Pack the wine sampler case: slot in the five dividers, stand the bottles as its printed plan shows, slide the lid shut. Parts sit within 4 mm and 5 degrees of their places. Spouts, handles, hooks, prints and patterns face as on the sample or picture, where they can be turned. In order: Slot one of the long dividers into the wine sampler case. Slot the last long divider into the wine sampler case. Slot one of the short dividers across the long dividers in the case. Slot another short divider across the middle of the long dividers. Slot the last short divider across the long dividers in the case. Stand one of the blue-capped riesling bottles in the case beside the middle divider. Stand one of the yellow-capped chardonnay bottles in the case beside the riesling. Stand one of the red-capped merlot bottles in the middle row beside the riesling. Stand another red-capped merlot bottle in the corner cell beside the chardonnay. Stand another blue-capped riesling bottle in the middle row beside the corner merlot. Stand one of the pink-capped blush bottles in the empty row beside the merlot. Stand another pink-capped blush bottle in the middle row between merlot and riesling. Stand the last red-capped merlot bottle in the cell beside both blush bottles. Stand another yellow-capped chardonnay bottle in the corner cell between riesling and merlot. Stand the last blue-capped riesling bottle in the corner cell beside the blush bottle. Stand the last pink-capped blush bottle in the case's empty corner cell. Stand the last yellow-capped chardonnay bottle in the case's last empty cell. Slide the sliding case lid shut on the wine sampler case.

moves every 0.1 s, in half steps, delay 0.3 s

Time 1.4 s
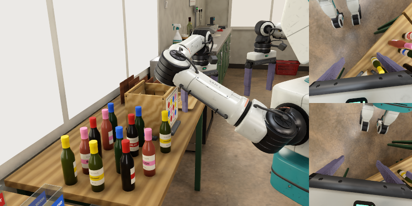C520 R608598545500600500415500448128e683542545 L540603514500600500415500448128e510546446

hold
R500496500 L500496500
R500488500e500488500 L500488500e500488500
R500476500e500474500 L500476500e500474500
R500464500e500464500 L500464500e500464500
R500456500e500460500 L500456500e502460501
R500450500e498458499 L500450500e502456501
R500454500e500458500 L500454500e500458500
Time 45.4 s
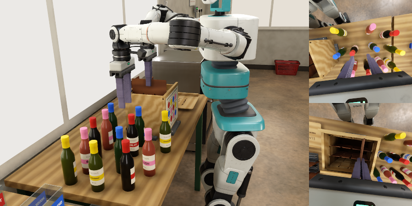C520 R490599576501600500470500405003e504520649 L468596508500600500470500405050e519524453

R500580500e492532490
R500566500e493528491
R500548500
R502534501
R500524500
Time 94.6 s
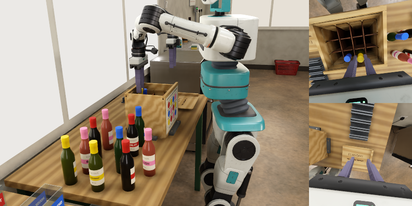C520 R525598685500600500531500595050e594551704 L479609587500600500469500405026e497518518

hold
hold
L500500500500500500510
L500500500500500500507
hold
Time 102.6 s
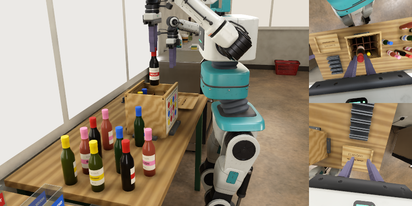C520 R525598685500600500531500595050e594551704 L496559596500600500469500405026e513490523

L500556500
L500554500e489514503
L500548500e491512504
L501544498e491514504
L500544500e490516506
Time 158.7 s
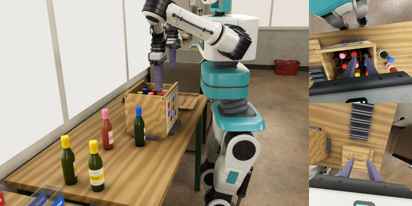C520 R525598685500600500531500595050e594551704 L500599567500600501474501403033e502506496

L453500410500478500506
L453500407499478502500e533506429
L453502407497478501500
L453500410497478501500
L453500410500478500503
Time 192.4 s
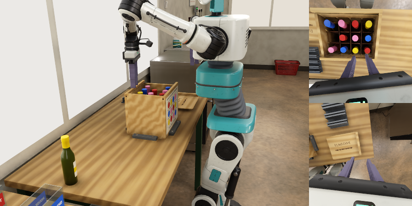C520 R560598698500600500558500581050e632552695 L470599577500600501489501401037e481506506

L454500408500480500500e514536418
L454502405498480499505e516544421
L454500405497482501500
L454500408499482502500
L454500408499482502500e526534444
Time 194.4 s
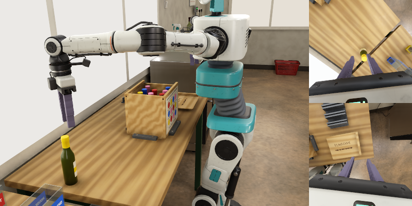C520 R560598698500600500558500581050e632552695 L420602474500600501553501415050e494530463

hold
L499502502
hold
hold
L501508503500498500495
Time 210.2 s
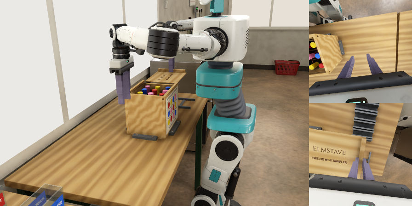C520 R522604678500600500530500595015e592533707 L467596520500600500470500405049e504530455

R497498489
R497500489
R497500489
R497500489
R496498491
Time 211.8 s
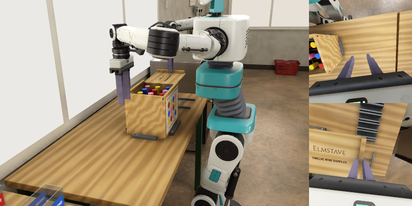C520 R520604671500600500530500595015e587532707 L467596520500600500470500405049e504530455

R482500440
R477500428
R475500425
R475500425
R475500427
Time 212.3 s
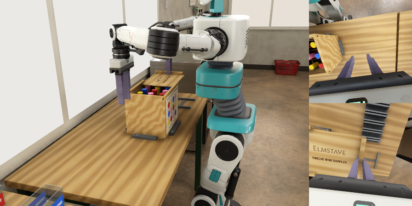C520 R516604659500600501531499595015e575530705 L467596520500600500470500405049e504530455

R475500427
R477502426
R477502426
R475500427e432488453
R478500431
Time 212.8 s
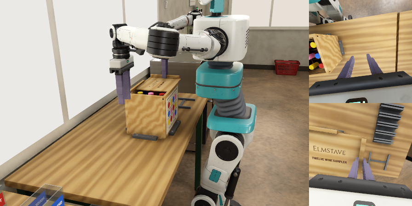C520 R510604638500600500530500595015e555528697 L467596520500600500470500405049e504530455

R479500441
R485500454
R490500471
R493500480
R494500483
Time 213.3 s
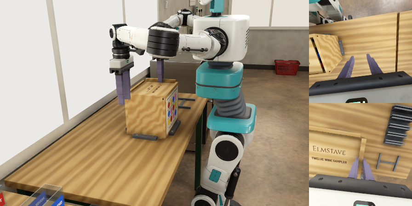C520 R504604621500600501531499595015e540526685 L466596520500600500470500405049e504530455

R495500488
R498500492
L498500499
hold
hold
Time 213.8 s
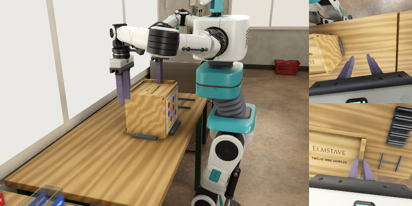C520 R503604618500600501531499595015e537526683 L466596520500600500470500405049e504530455

R498500499
hold
hold
R499500497
R500500500
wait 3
R500500500500500500517
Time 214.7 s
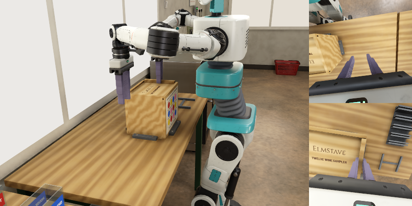C520 R503604618500600500531500595015e538526683 L466596520500600500470500405049e504530455

hold
hold
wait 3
R500498500
R499484497
R499466495500500500511
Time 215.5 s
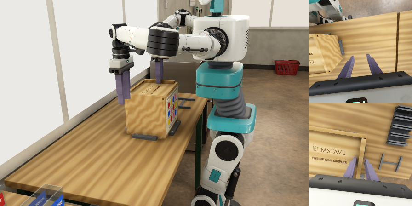C520 R503604618500600500531500595032e538526683 L466596520500600500470500405049e504530455

R502444504
R507428520500500500512
R513428540
R516438551500500500505
R514458543
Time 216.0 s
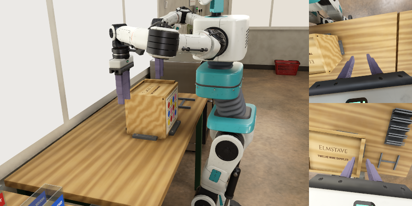C520 R503593619500600500531500595055e541521684 L466596520500600500470500405049e504530455

R510474527
R505488512
hold
hold
hold
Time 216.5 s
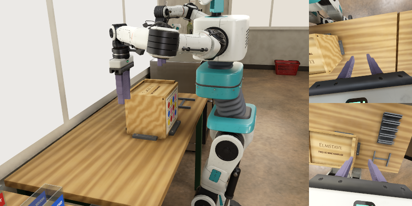C520 R507582629499600500530500595060e550518690 L466596520500600500470500405049e504530455

hold
hold
hold
hold
hold
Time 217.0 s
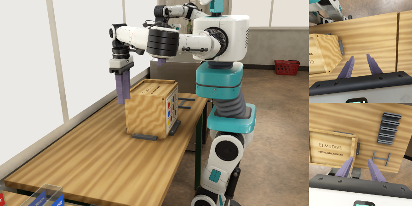C520 R507582629500600500531500595060e549518690 L466596520500600500470500405049e504530455

hold
hold
hold
hold
hold
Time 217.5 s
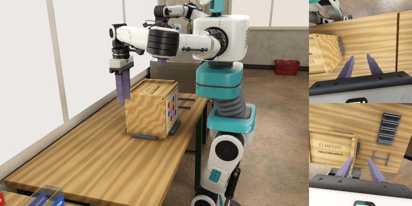C520 R507582629500600500531500595060e549518690 L466596520500600500470500405049e504530455

done
